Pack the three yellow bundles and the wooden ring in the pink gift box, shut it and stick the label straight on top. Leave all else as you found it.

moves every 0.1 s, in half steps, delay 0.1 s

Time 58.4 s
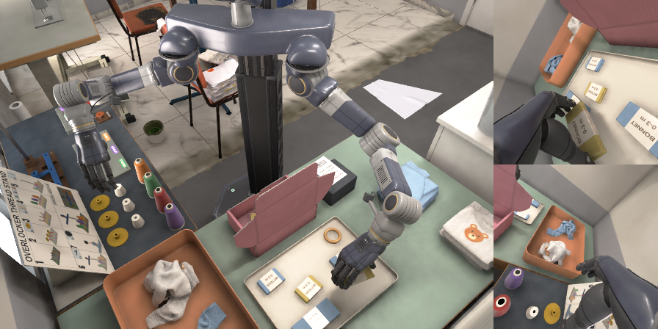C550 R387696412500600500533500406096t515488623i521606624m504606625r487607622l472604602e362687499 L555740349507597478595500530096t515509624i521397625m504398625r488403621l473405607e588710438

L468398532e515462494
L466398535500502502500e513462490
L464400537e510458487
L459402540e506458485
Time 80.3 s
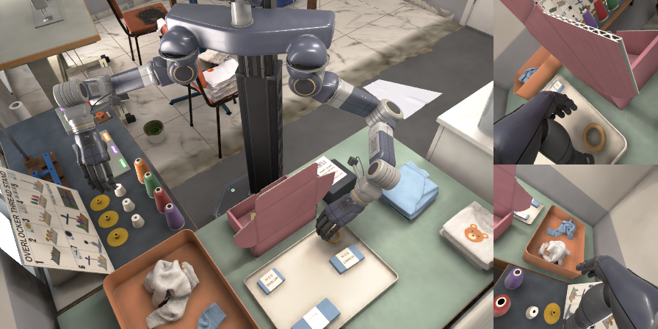C550 R387696412500600500533500406096t515488623i521606624m504606625r487607622l472604602e362687499 L550751391498600499595502532080t515501624i521406625m504406625r488405622l472406607e600713468

L500518500t500496500i500504500m500504500r500504500l500502501
L500540500t500494501i500503501m500501500
L500550502t500497500i500503500m500503500
L503550504
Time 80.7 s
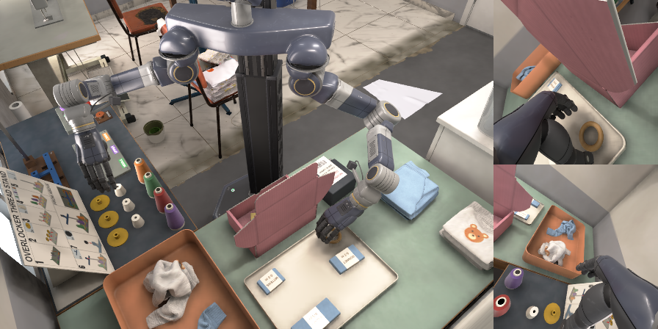C550 R387696412500600500533500406096t515488623i521606624m504606625r487607622l472604602e362687499 L550756391498600499595502532074t516497625i521408626m504408625r488409622l472407608e599715469

L500544502
L500536502
L500520502e500502498
hold
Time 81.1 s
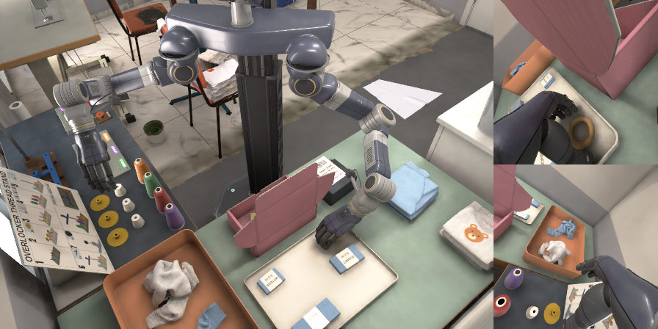C550 R387696412500600500533500406096t515488623i521606624m504606625r487607622l472604602e362687499 L550765391498600499595502532072t516497624i521410625m504409625r488409622l472408608e596719470

hold
Lt499500500
Lt499494500i500505500m500504500r500504500l500504501
Lt499493500i500506500m500505500r500505500l500505501
L500498502i500506500m500505500r500505500l500506501
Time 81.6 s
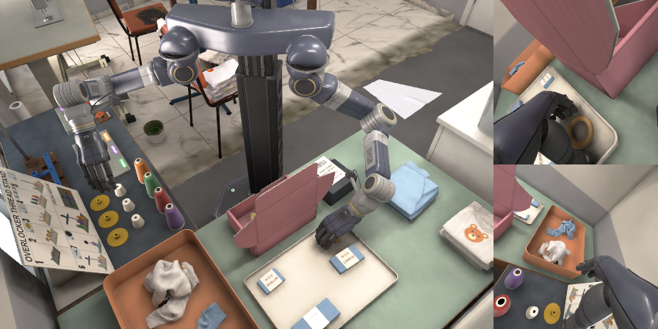C550 R387696412500600500533500406096t515488623i521606624m504606625r487607622l472604602e362687499 L550765391499600499595502532068t515495624i521413625m504412625r488412622l472411609e597719470

Lt500494500i500506500m500505500r500505500l500505500
Lt500494500i500505500m500505500r500505500l500505500
Li500505500m500505500r500505500l500504500
Lt500500501i500501500m500505500r500505500l500504500
